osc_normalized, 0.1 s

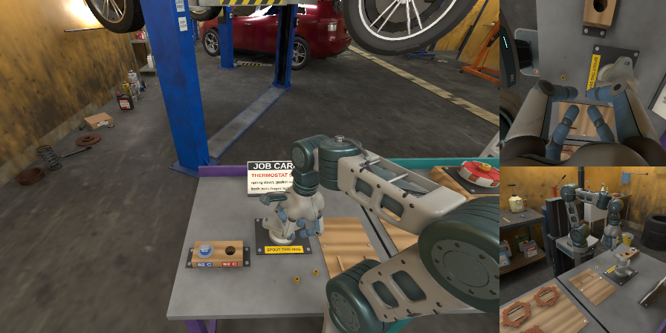R 412 11 1030, 1 0 -100, 78 -62 0, 31, tips 0 -25 155, 23 0 154, 0 25 155, -22 0 154. Base. Camera 26 159 1557, 79 -3 -61, -4 -100 0

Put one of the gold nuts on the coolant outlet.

[-0.101, -0.014, -0.082, -0.001, 0.000, 0.041, 0.58, 0.000, -0.045, 0.020, 0.068, 0.000, 0.034, 0.000, 0.063, 0.032, -0.071, 0.000, 0.034, 0.000, 0.000, 0.000]
